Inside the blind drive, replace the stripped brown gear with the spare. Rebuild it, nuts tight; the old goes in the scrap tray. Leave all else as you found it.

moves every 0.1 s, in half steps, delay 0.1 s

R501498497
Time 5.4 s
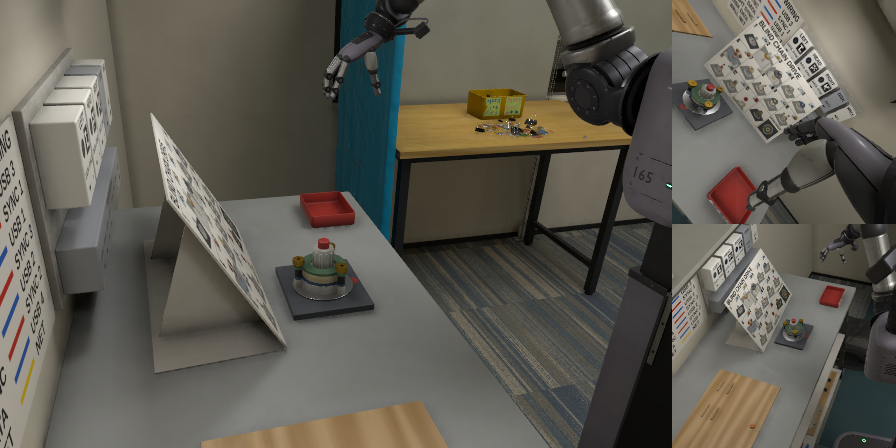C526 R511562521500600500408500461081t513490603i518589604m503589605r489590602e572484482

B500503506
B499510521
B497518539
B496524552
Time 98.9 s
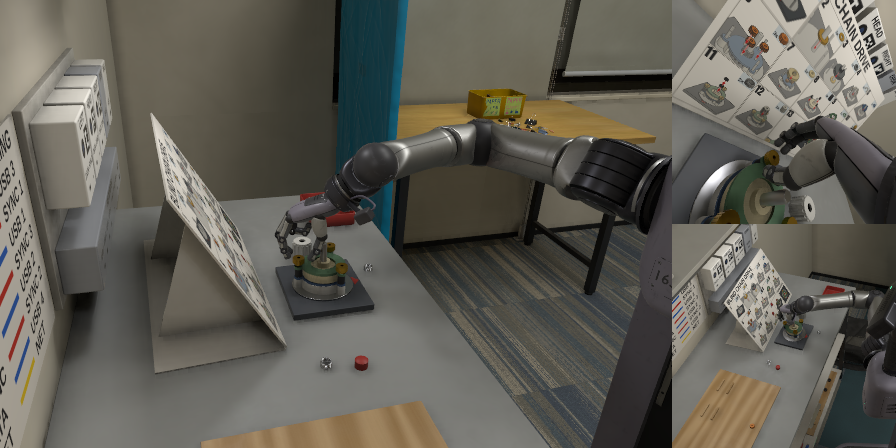C526 R489617459488599502403488520026t513520604i520559605m505559605r492534555e571580507

R500508500503570501500
R502502499503538501500
R502500499
hold
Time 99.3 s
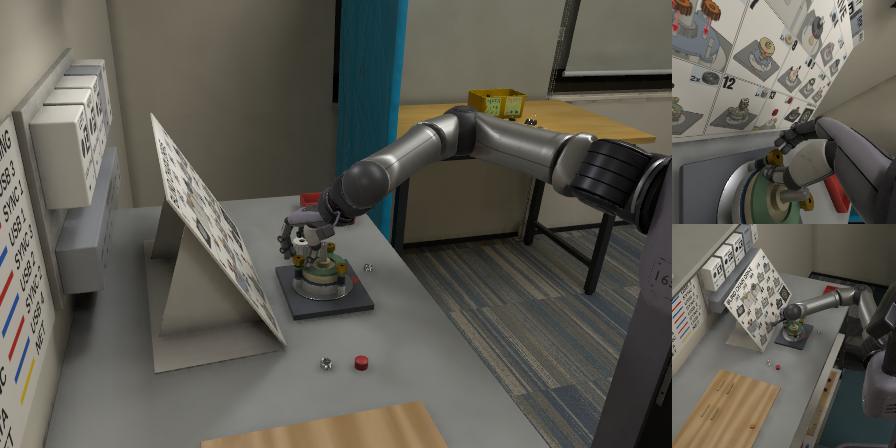C526 R489619459490599508422487562026t513520604i520559605m505559605r492534555e560573499

hold
Rt500502500i500498500m500498500
R500498500500498500500t500505500i500496500m500496500
R500498500500496500500i500496500m500496500
Rt500505500i500496500m500496500
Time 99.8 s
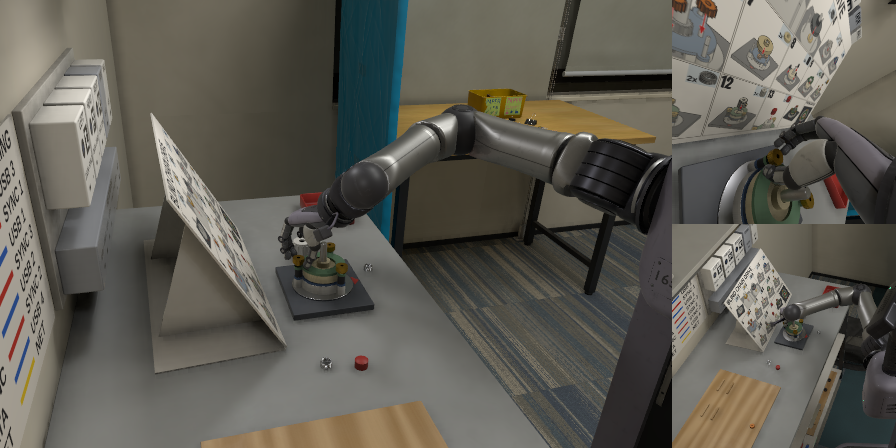C526 R488619459490599508423487563023t513522604i520557605m505557605r492534555e560572499

R502498499500496500500t500504500i500496500m500496500
R502498499500494500500t500499500i500496500m500496500
R502498499500476500500i500496500m500496500
R502500499500452500500i500495500m500501500
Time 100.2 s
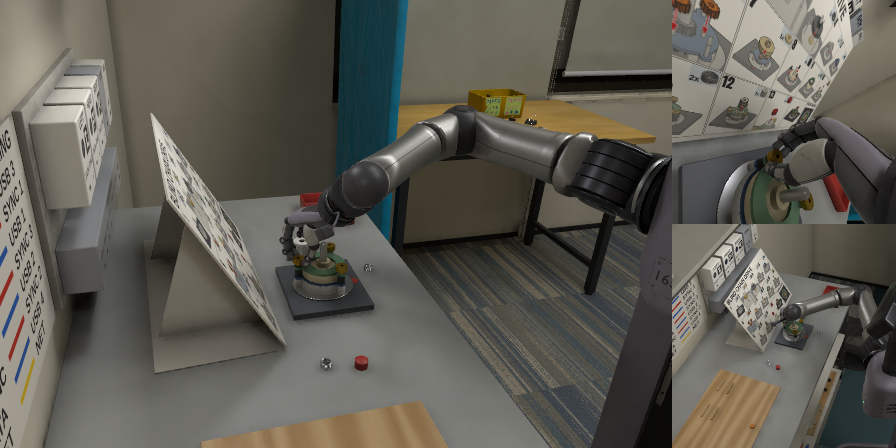C526 R488619459490599508421487561016t513524605i520553605m505552605r492534555e560573499

R503500501500422500500i500497500m500501500
R503500501500398500500t500509498i499497499m500497499r500500499
R504498503500382500500t501517495i498493497m500492497r500500498
R504498503498376501500t502522492i498490496m500489495r500500497
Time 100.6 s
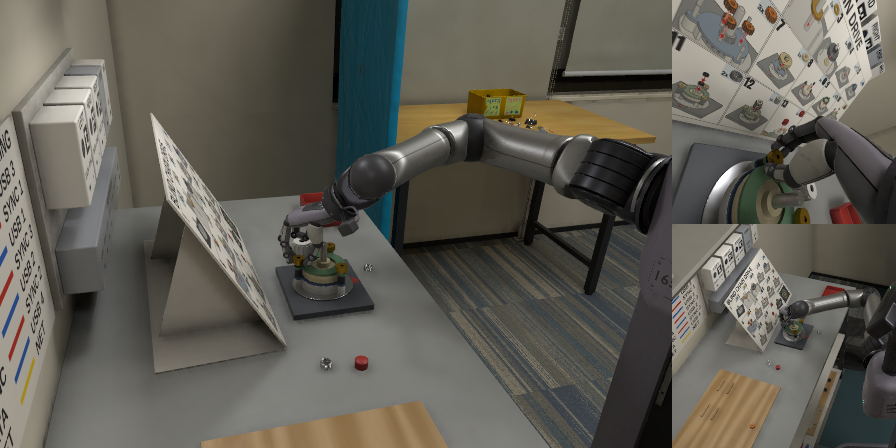C526 R488619459489599504404488526015t513524604i521551606m505552605r492534555e569579506

R501498502499378503500t501519493i498490496
R501498502499382503500i498489495m499489495r500500498
R500498500498384501500i497489496r500500498
R498498501498386501500r500500498
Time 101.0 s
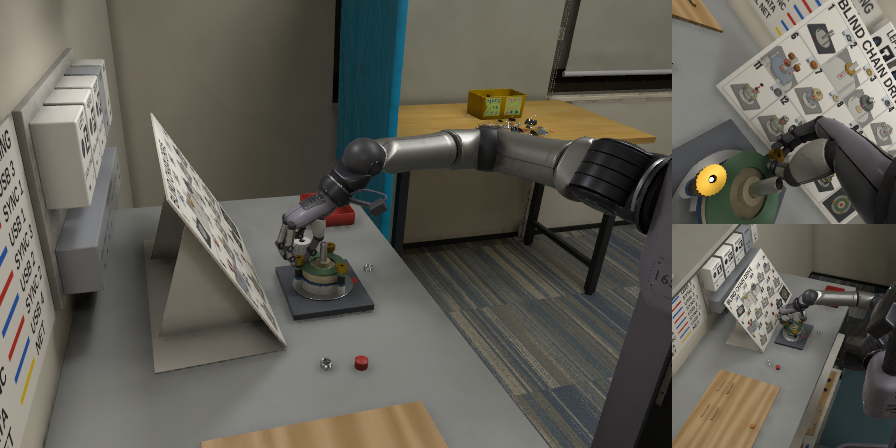C526 R489620459489599496411489456010t513528604i521551605m505551605r492534552e577584510

R498498501497382499500r500500498
R498498501497378499500
R498496501498376501500r500500498
R498496501498376501500
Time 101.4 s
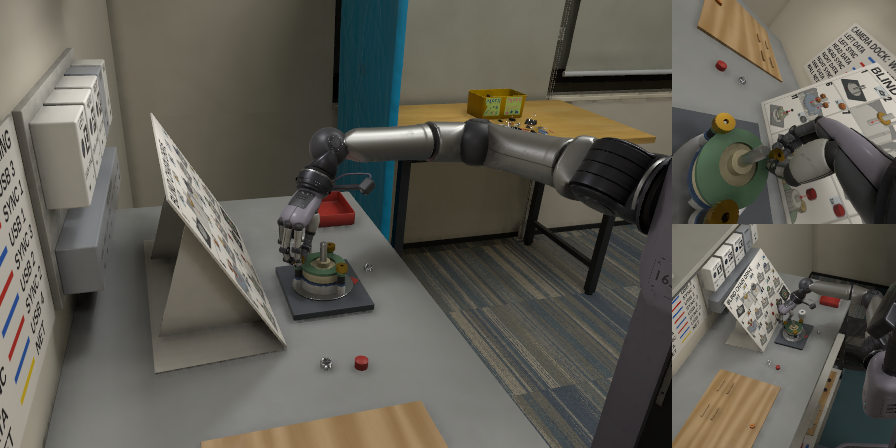C526 R488620459496599489460489409010t513528604i520551605m504550605r492534550e568579505

R498496501498384501500
R499496498498400501500t500517494r500501499
R500496496498430501500
R503496496498462501500
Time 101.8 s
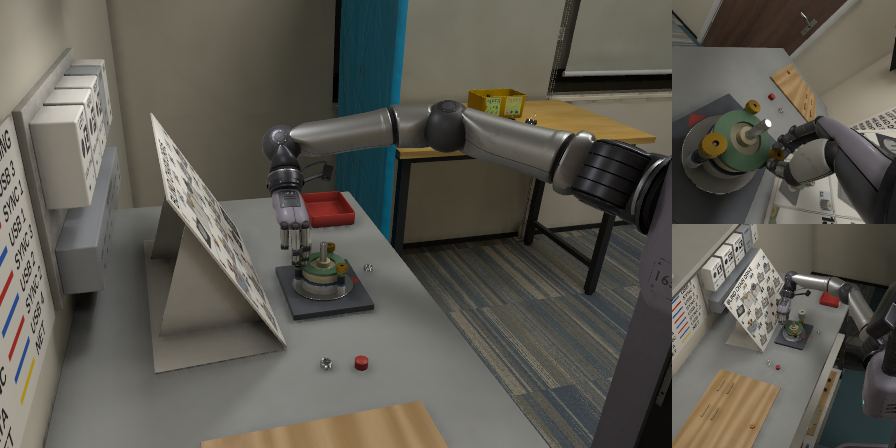C526 R488619459504599488527487405010t514529604i520552606m504551605r492534548e550568487

hold
Rt499517493r500501499
Rt499514495i499490496m501492496
Rt498511496i499491497m501493497
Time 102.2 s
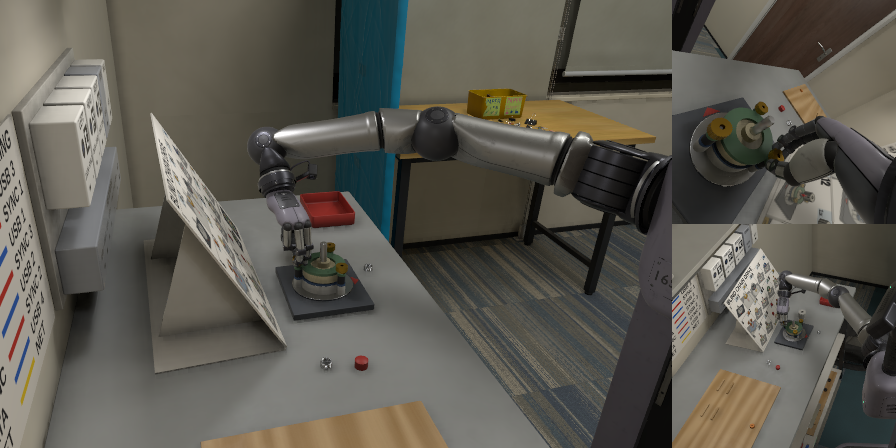C526 R488619459505599487542486410010t514528604i520551605m504550605r492535548e546569480

Ri499492497r499501499
Rt499512496
R503494501
hold
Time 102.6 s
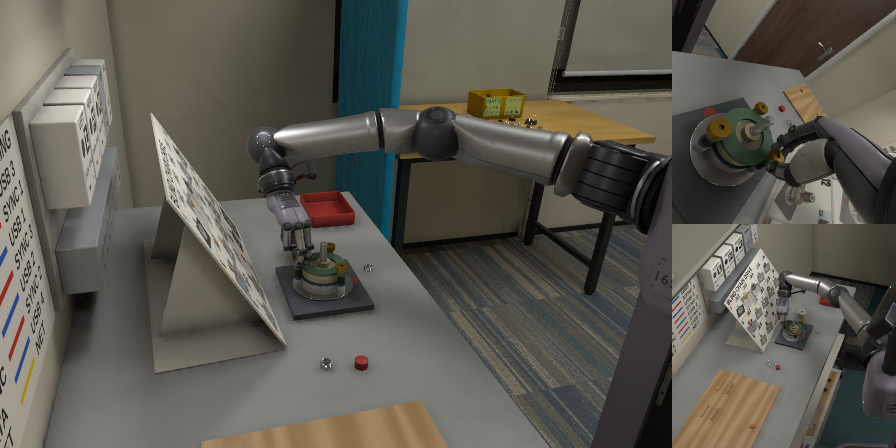C526 R488619459505599488542487410011t512527604i520550605m506551605r491536547e546569479

hold
Rt500514495m499492496
Rt500507498i499496499m500496498
R504494500500506500500t500499500i500501500m501500500
R505490502500530500500t500498500i500502500m500502500
R505486502502558499500t500497500i500503500m500502500
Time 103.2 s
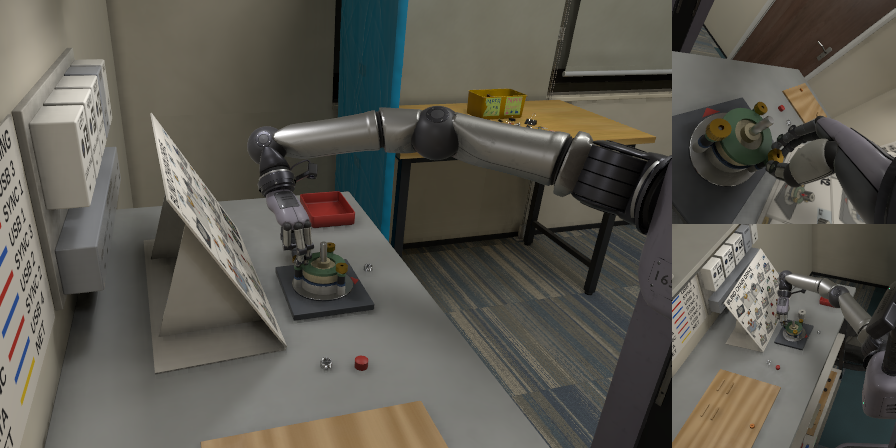C526 R488619459505599488541487410014t513526604i521552606m506552606r491536546e546569480

R506484504502586499500t500496500i500503500m500503500
R507486501500606500500t500495500i500506499m500506499r500499503
R507490496499618503500i499505500r501498505
R504494491499622503500i499503500r501498506e604598582
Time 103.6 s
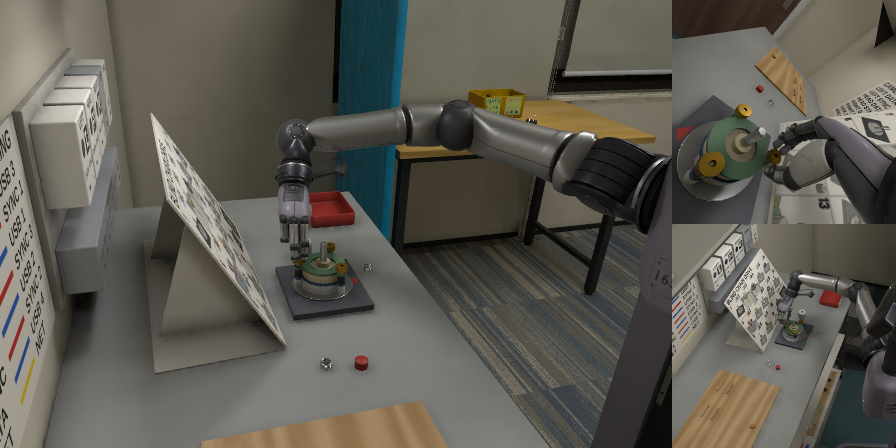C526 R489617460500599489491489401023t512521604i521557605m506558605r491536548e558570497

R502492490499624503500m500501500r500499505e591580555
R502494495499624503500r500499504e573550537
R503494496497622504500m500499500
R503496496497618504500
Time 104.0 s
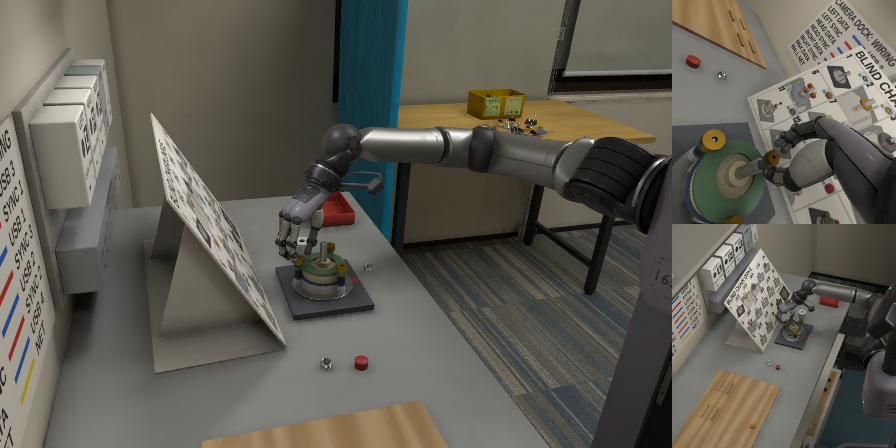C526 R489617459492599493427489432027t512520604i520559605m506560605r492534554e574584508

R500496496499618503500r500500501
R500498496501622502500
R501502493501624502500t502498501
R500506496501624502500t502497501
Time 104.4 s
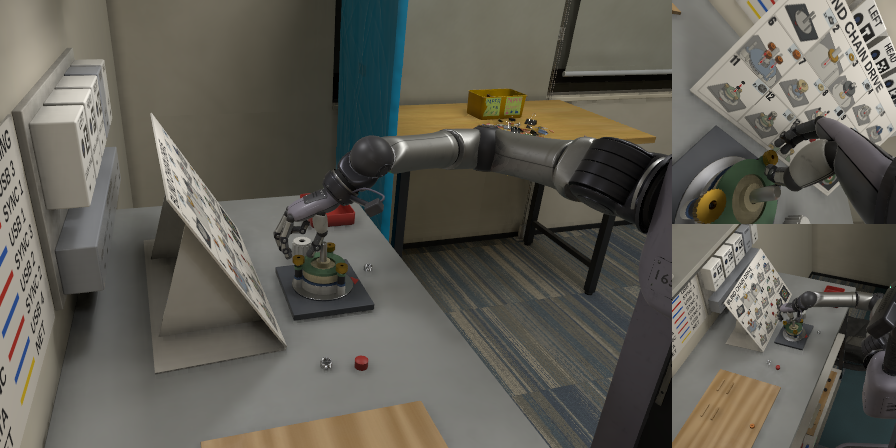C526 R489617459488599500401489496025t512521604i520559605m506559605r492533555e576584509

R499510498501614502500
R497512499503598501500t501500500
R500508500503566501500t500501500
R500502500503534501500
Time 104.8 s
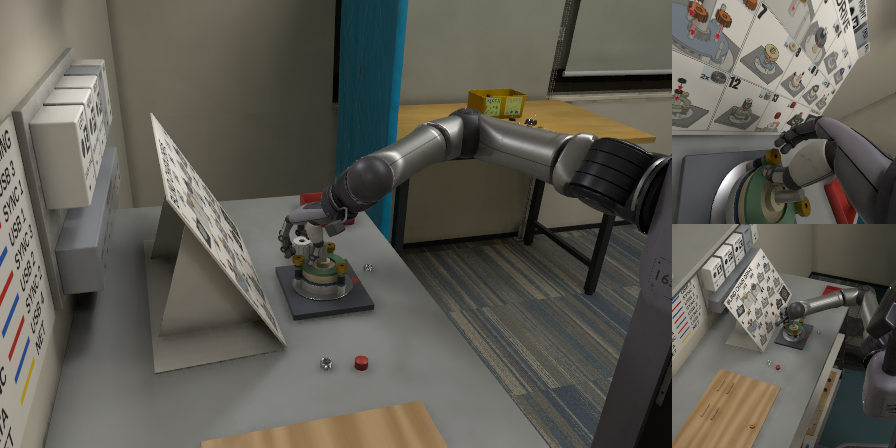C526 R489618459490599507418488556027t513519605i520559605m506559605r492534555e563575502

Rt499500500
hold
R502500499
Rt500503500i500497500m500497500
Rt500505500i500495500m500496500
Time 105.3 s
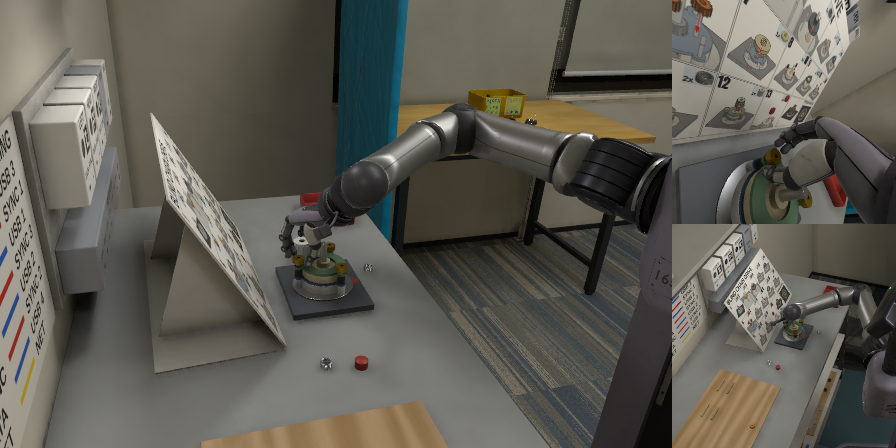C526 R489619459490599509424487564026t513520604i520559605m506559605r492534555e560572499

R501500497t500505500i500495500m500496500
R501500497500498500500t500505500i500495500m500496500
Rt500504500i500495500m500496500
R502498499500496500500t500499500i500495500m500496500
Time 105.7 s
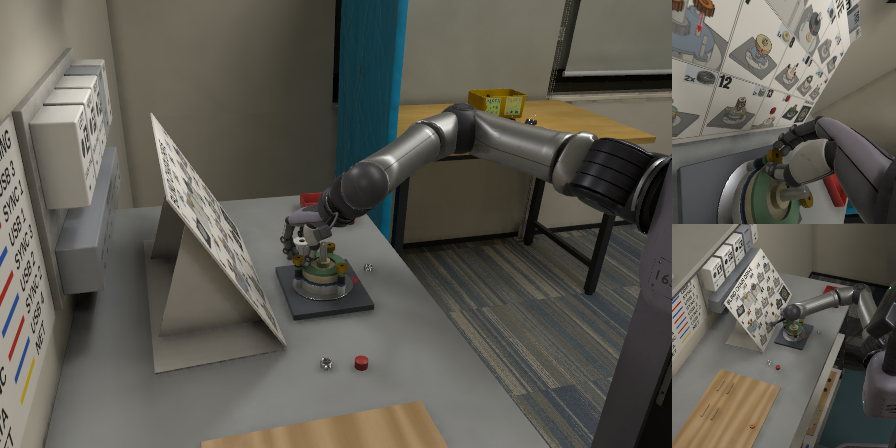C526 R489619459490599509424487563017t513525605i520554605m506554605r492534555e560572499

R500498500500494500500t500499500i500500499m500495501
R502498499500478500500t500505499i500497499m500499500
R502498499500456500500t501514496i499494498m499497498r500500498
R502498499500424500500t502521493i498490497m499494496
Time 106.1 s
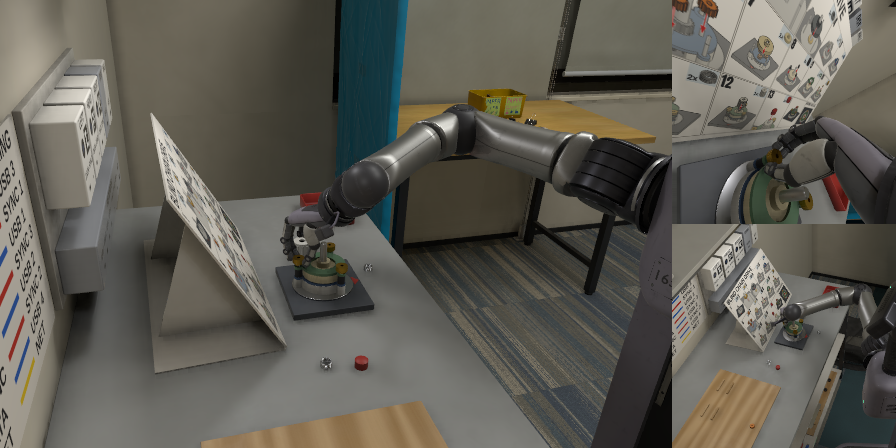C526 R488619459490599508421487560015t512524605i520552605m506551606r492534555e561572500

R503498501499400498500t502516495i498491497m500495497r500500497
R503498501500382500500
R501498502498376501500i499490497m500495498r500500498
R501498502499378503500t502516494i499489496m499493497r500500498
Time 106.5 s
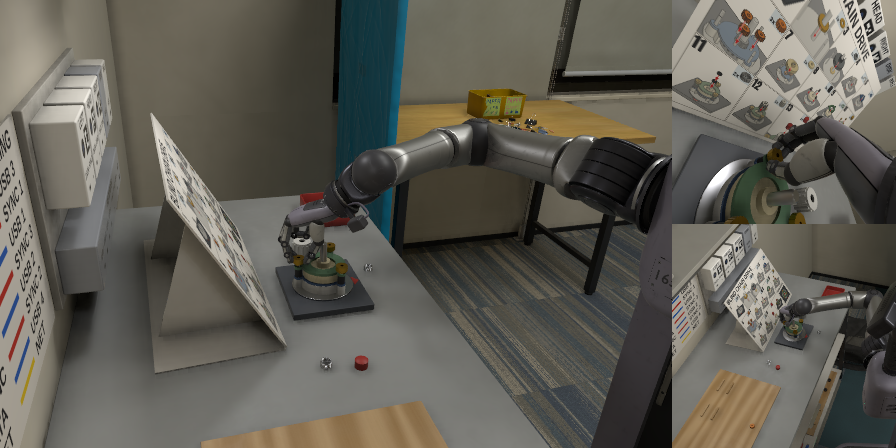C526 R489619459489599502401489512011t512528604i520552606m505551605r492534553e572581508

R501498502499382503500t502518493i498487496m499492496r500500498
R500498500499386503500t502519493m500491496r500500498
R498498501498386501500i497487495r500500498
R499500498498384501500r500501498
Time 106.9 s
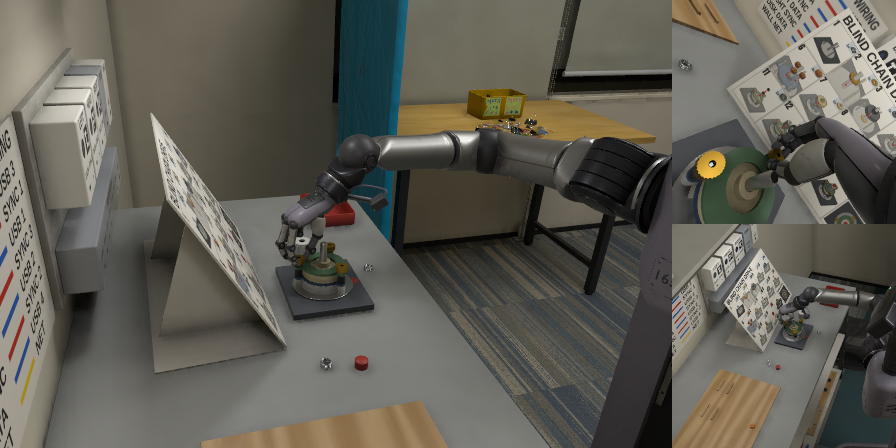C526 R489619459490599494418488445010t513529604i521552606m505551604r492534550e577585510

R499500498498378501500r500501498
R500498500498376501500
R500498500500374500500
R500496500499382503500r500501499
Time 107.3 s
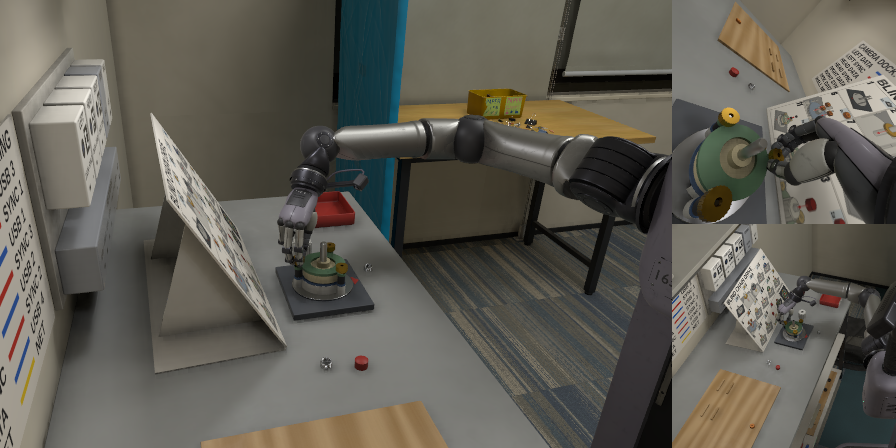C526 R488619459497599488473488404010t513529604i520552605m505551605r492535548e565576503

R501496497499398503500
R503496496498426501500
R503494496500458500500
R503492496
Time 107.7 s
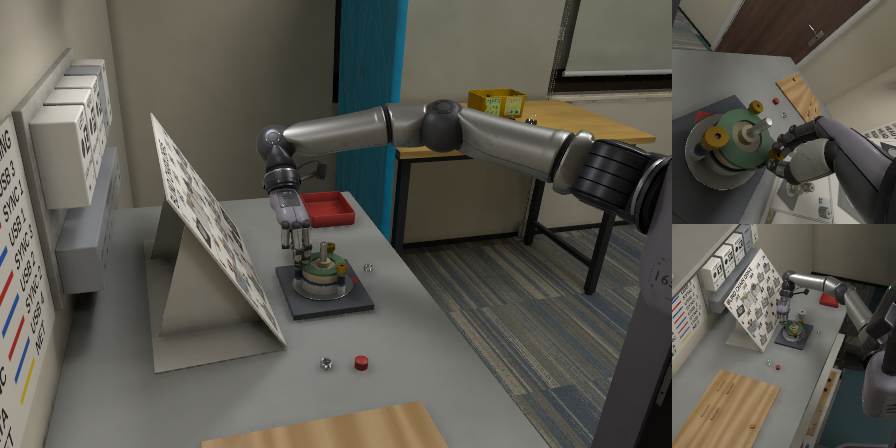C526 R488619459504599488534487407010t513529604i520552605m505551605r492535547e548567484

R504490498
hold
R504490498
hold
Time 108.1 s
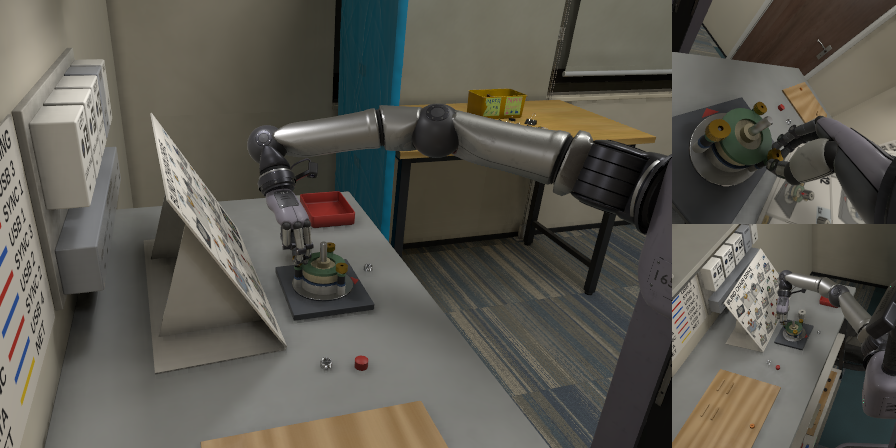C526 R488619459505599489541487410011t513528604i520552605m505551605r492536547e546567480

hold
R505494497
R505498497
R504500500
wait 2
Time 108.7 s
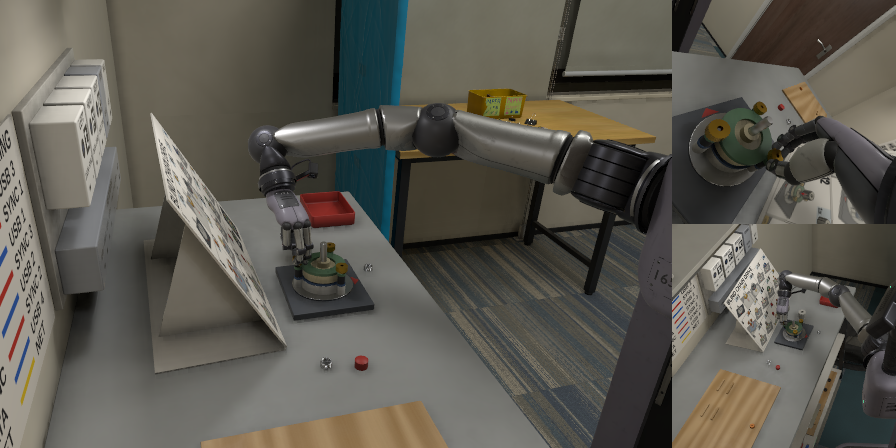C526 R488619459505599488541487410011t513528604i520552605m505551605r492536547e546567480

hold
R504498498500502500500t500510497i499494498m500496498
R504496498500506500500t500499500i500499500m500499500
R504492500500528500500t500498500i500502500m500502500
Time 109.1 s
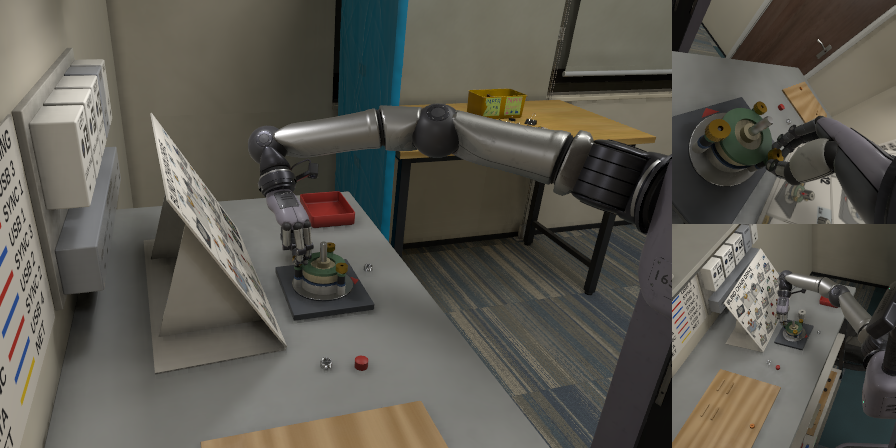C526 R488619459505599488540487409011t513527604i520552605m505551605r492536547e546568480

R505488502500554500500t500498500i500503500m500503500e553500583
R506486504500582500500t500497500i500504500m500504500e583522615
R507484501500600500500t500494500i500506500m500506500r500499502
R505488497501610502500t500495500i499504500m500506500r500499504
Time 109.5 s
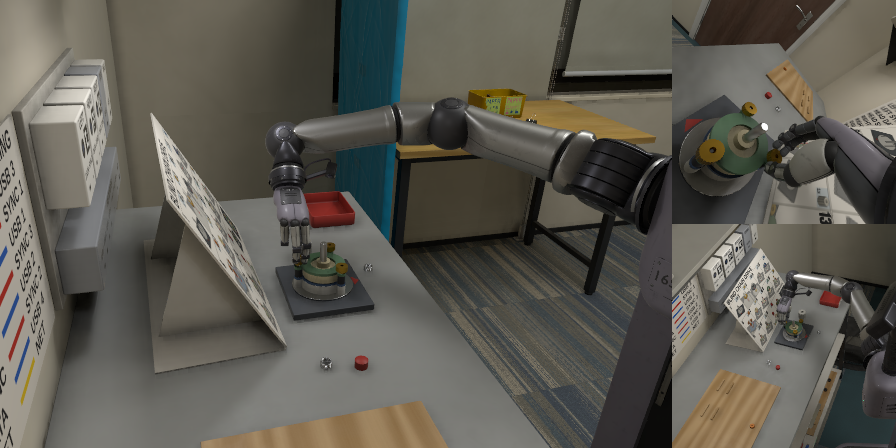C526 R488618460502599488508488401019t513524605i521556606m505555605r492535547e553568491

R504492494499614503500r500500505
R503494492499614503500m500501500r500499505
R502494495499616503500r500499504
R503494496499616503500r500499503
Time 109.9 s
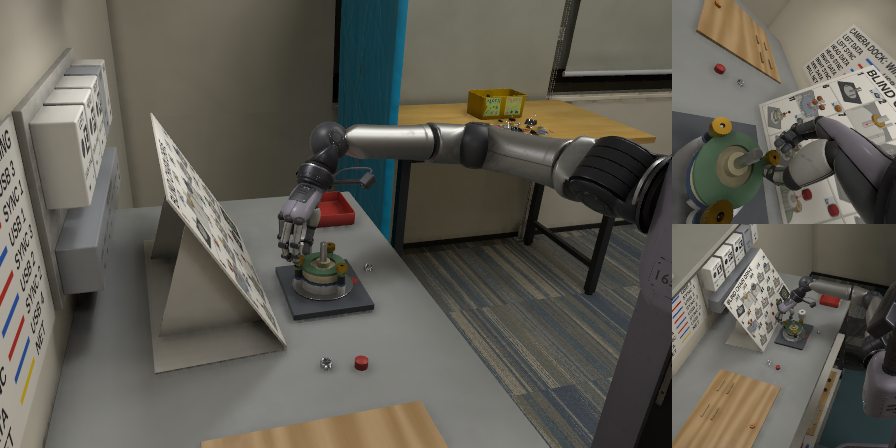C526 R489617459494599491444489418027t513520605i520559606m505560605r492534553e570582507

R503496496499616503500r500500502
R503502496499614503500
R500506496499612503500
R500512496499604503500
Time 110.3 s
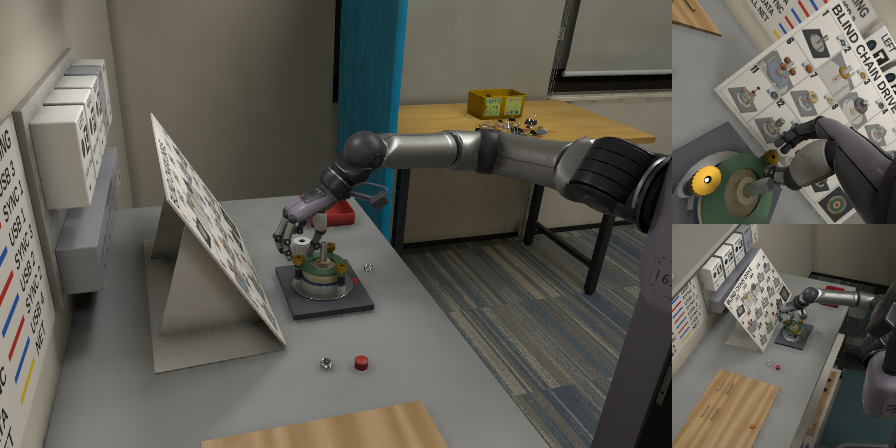C526 R489617459489599497405488471025t511522604i520559606m505559605r492534555e577586510

R500512496499590503500t501497500
R499508498501560502500t500499500
R499502498501530502500
hold
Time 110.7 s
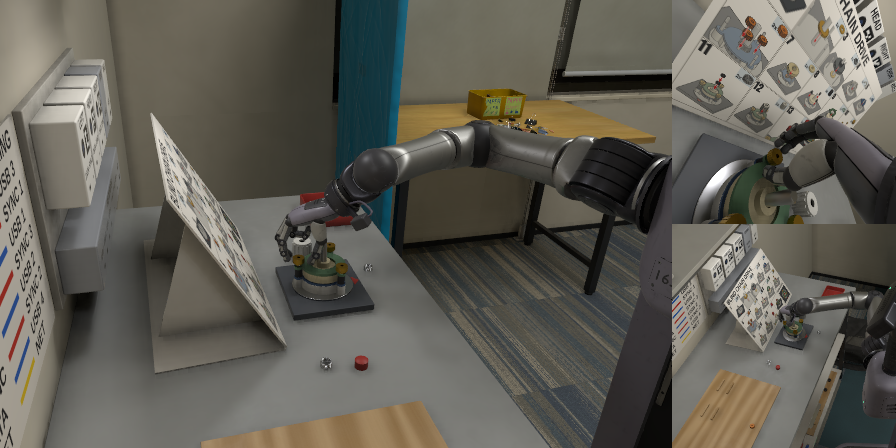C526 R489619459488599502403487518027t513520604i520559606m505559605r492534555e572581507

R502498499
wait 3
R499500498
R499502498
hold
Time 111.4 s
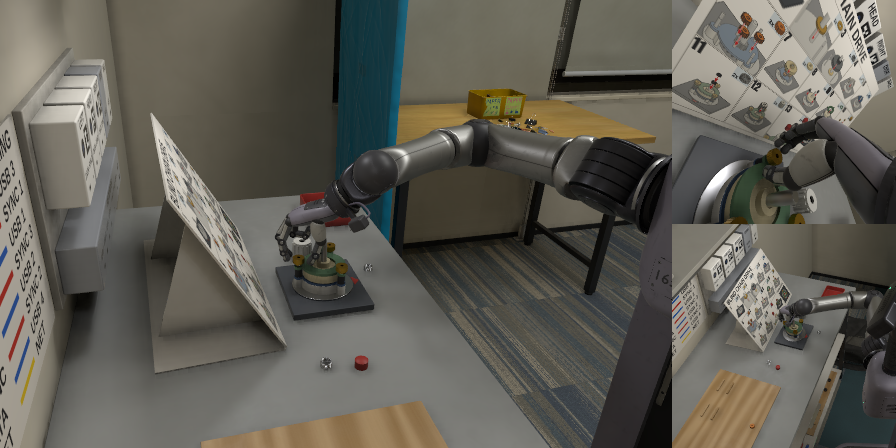C526 R489619459487599503403487520027t513520604i520559606m505559605r492534555e571581507

hold
hold
Rt500504500i500495500m500496500
R501496497500498500500t500505500i500494500m500495500
Rt500505500i500494500m500495500
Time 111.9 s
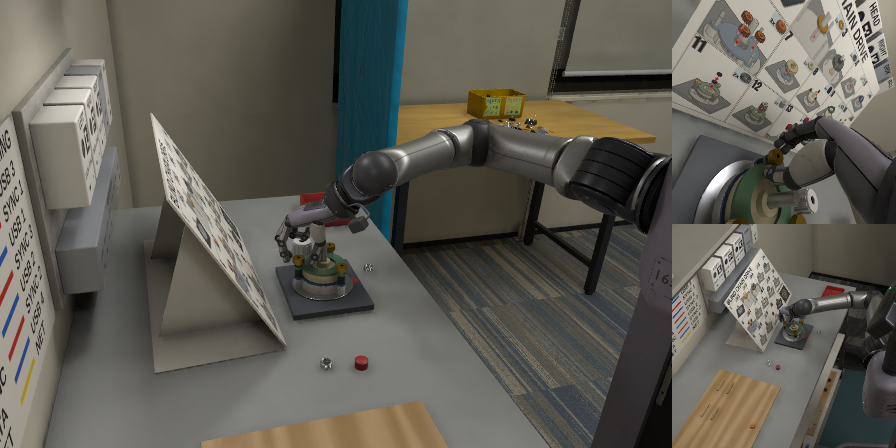C526 R488619459487599503403487520023t513521604i520557606m505557605r492534555e571580507

R502498499500496500500t500504500i500494500m500495500
R502498499500496500500t500504500i500494500m500495500
R502498499500492500500t500499500i500493500m500495500
R502498499500478500500t500503499i500496499m500498499
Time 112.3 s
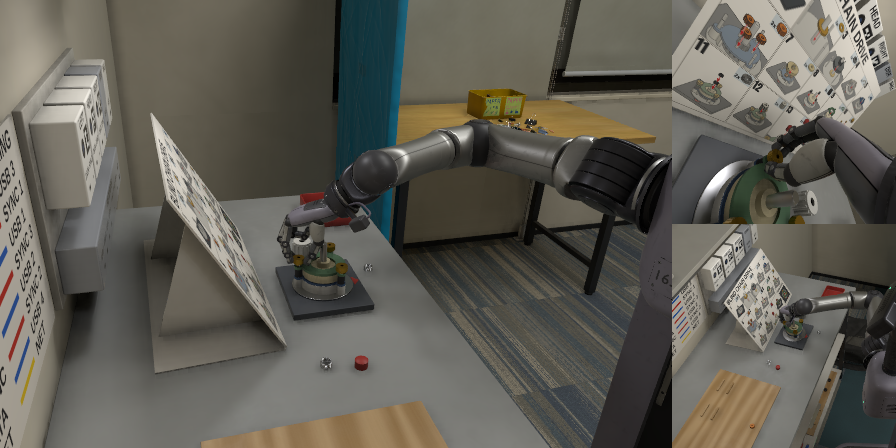C526 R488619459487599503402487518014t513525605i520551606m505552606r492534555e571581507

R502500499500458500500t501512496i499494497m500495497r500500499
R503500501499428498500t502520493i498491496m499492496r500500497
R503500501499404498500t502522492i498489495m499491496
R501500502500390500500
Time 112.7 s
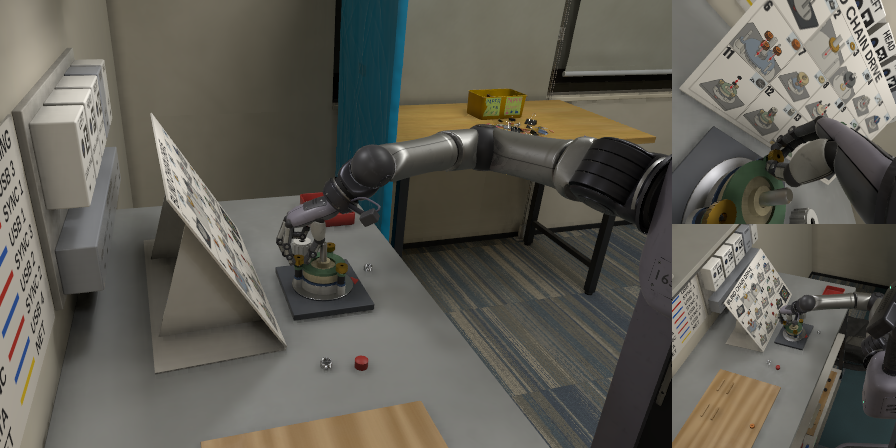C526 R489619459488599499401488489011t513527604i520550606m505551605r492534553e575583509

R499498503499386503500t501519493m500491496r500500498
R499498503499386503500i497489496r500500498
R498498501498384501500t503518493m500490496r500500498
R497500499498384501500
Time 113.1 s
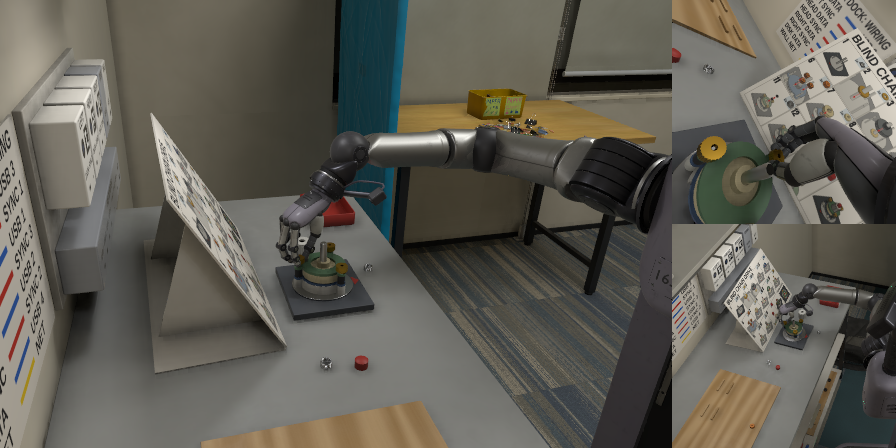C526 R489619459492599492429488430010t512528604i521550605m505551605r492534551e576584509

R497500499498382501500r500500498
R498498501498382501500
R498496501500386500500
R497496499501400502500i497487495r500501498
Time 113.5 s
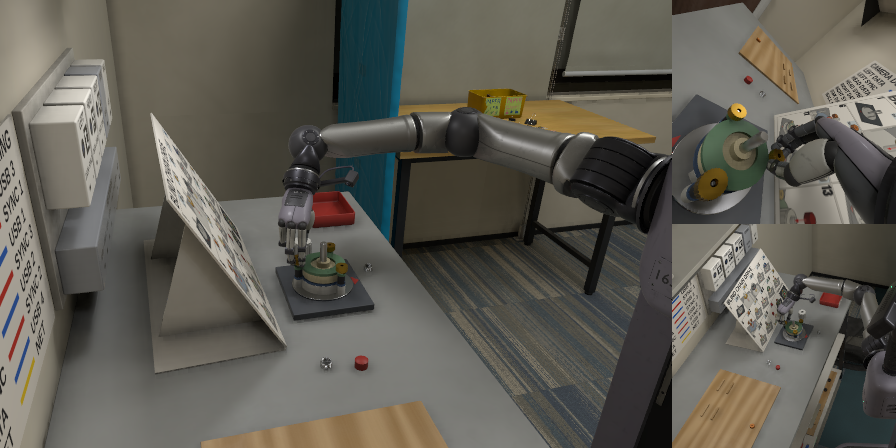C526 R488619459500599488490488401010t513528604i520550606m504551605r492534549e563574501

R498496496499418503500
R500496496498446501500
R503494496
R503494496r500501499
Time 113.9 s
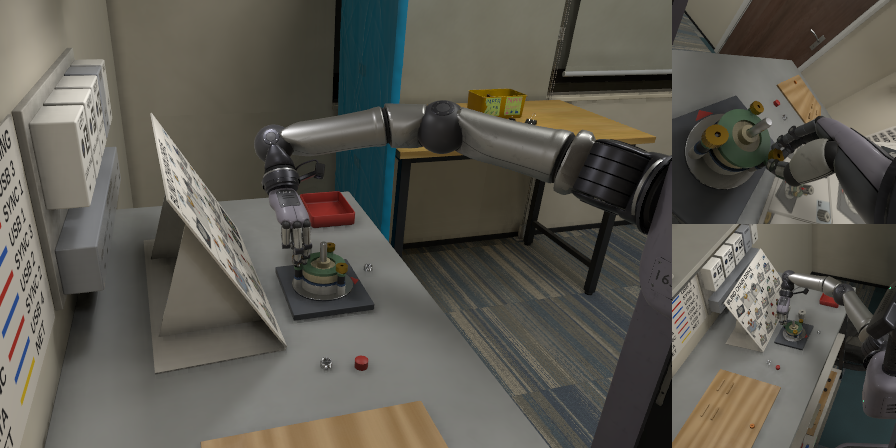C526 R488619459504599487534487407010t513528604i520551606m504551605r492535547e548567484

R504492498
Rt500515495i498488496m501493496
Rt500512496i498490496m501494497r500501500
hold
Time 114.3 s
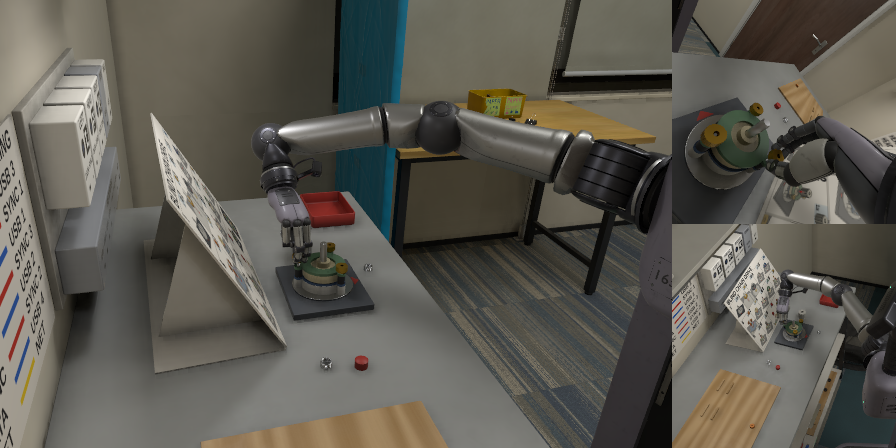C526 R488618459504599488536487408011t513527604i520550606m505551605r492536546e547567482

hold
Ri499492497
hold
hold
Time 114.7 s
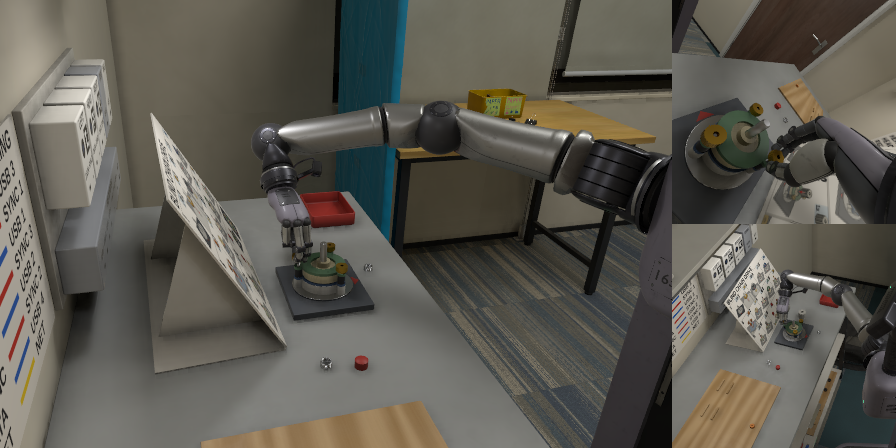C526 R488618459505599488536487408011t512526604i520549605m505551605r492537547e547567482

hold
R503486501
R503472501
R504456504500502500500
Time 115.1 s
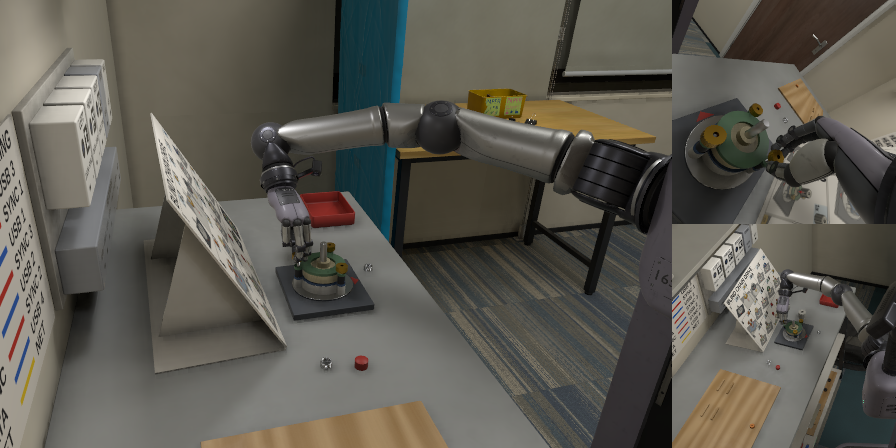C526 R488617459505599488536487408011t512526604i520549605m505551605r492537547e547567482

R508446512500506500500t503514495
R520446544500516500500
R532454580500524500500
R545472614500530500500
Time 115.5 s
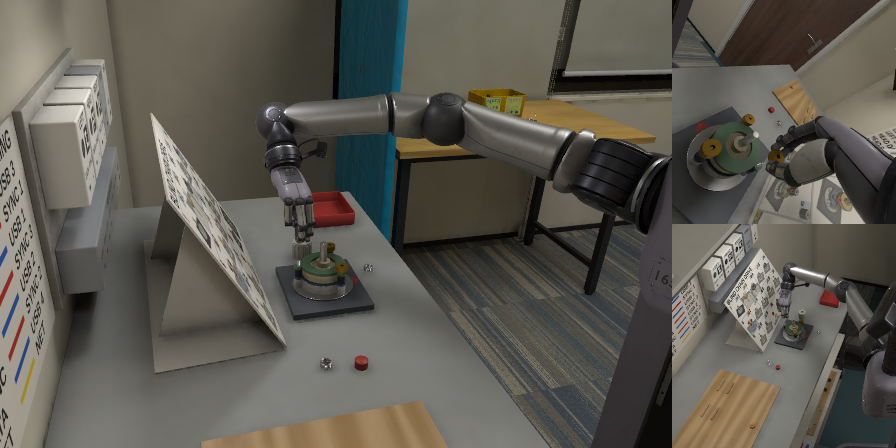C526 R490609463504599488531487406011t512527604i521549605m505551605r492537547e550564486

R552486628500532500500
R554496634500534500500t503516495i498491497m499493497
R554502634500534500500t503518494i497490496m499492496
R551518627502534499500t503520493i497489496m500491496
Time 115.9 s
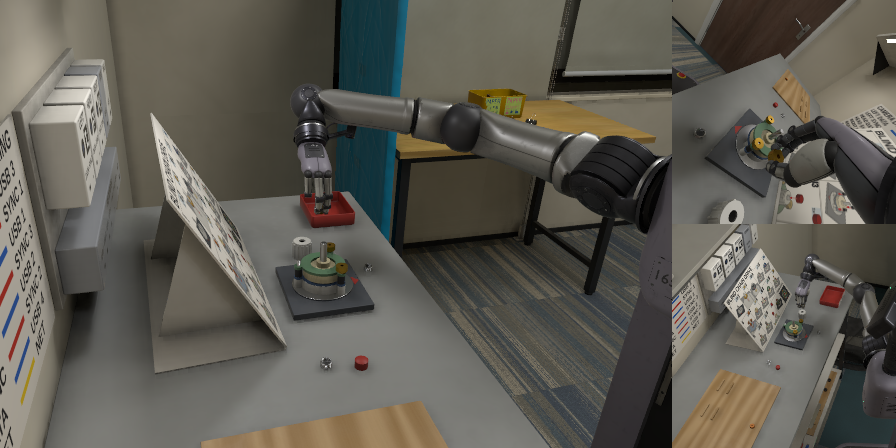C526 R498606486501599487512487402011t513527604i521549605m505551605r492537547e562572501

R545536612501534497500m500491496e548556527
R533560582501530497500e539544520
R523578554502524499500i498488495
R511590526502520499500t502516494i498489496m500493497
